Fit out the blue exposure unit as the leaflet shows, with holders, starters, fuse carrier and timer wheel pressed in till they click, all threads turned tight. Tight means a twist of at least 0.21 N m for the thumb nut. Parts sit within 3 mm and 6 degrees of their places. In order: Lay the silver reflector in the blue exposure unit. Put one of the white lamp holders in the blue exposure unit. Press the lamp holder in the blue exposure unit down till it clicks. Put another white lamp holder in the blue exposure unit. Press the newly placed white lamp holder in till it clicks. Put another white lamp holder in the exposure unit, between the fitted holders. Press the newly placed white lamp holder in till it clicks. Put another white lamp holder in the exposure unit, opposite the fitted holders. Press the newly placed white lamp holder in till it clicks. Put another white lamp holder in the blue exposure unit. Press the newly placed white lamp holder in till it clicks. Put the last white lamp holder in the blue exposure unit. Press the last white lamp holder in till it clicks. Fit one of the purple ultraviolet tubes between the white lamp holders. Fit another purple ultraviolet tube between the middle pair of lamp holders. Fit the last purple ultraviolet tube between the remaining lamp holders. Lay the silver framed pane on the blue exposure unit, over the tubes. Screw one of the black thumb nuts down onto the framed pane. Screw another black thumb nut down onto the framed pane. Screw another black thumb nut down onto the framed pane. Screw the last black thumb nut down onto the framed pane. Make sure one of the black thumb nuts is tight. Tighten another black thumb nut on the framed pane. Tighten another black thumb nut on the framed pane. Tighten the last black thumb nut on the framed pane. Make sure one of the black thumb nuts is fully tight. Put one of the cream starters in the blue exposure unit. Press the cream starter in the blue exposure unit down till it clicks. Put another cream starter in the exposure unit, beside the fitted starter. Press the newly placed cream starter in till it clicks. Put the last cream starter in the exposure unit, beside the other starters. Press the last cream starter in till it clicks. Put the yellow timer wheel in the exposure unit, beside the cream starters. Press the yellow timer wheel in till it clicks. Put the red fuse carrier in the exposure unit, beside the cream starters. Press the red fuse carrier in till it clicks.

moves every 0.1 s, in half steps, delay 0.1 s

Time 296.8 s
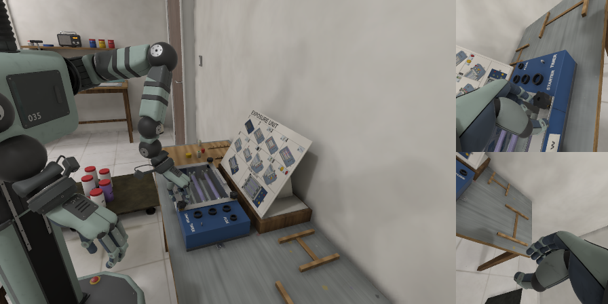C524 R449582326501600501599499483035t512515604i517562605m503563605r490563602e389481301 L464620412502600501402502522019t512482604i512438605m505463562r492466555e448510445

L528500477500496500500
L531498528500496500500
L517498566500496500500
L489500560500496500500
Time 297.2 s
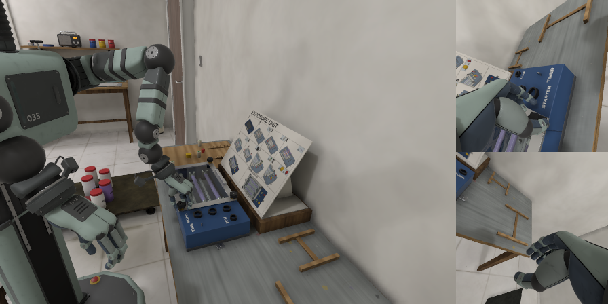C524 R449582325501600501599499483035t512515604i517562605m503563605r490563602e389481301 L468620406501600500402501519019t514483604i513439605m505463562r492466555e448511443

L466500529500496500500
L465500471500496500500
L480498433500494500500
L507498441e496516466
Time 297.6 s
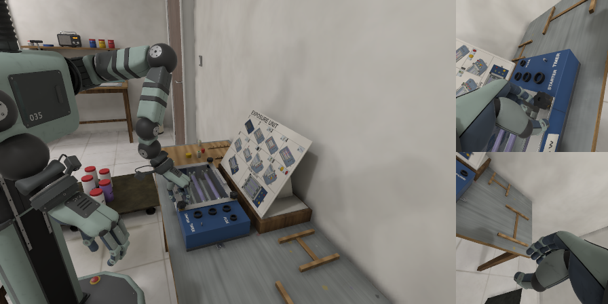C524 R450582327501600500599499483035t512515604i517562605m503563605r490563602e389481301 L464620412501600500401501516019t512482604i512438605m505463562r492466555e448511443

L530500479500496500500
L530500534500496498500
L512500569500496500500
L485498559500496500500
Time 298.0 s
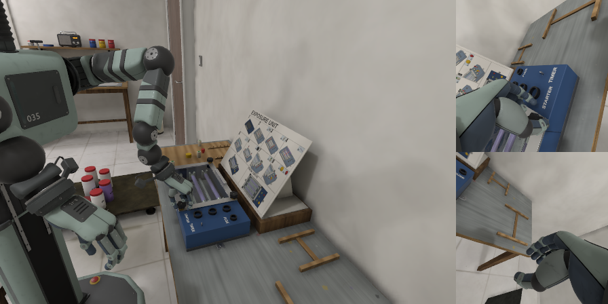C524 R449582325501600501599499483035t512515604i517562605m503563605r490563602e389481301 L469620406501600500401501512019t514483604i513439605m505463562r492466555e448512441

L467498524500496498500t496496500
L468498468500494500500
L485498434t500499500
L512500444500496500500
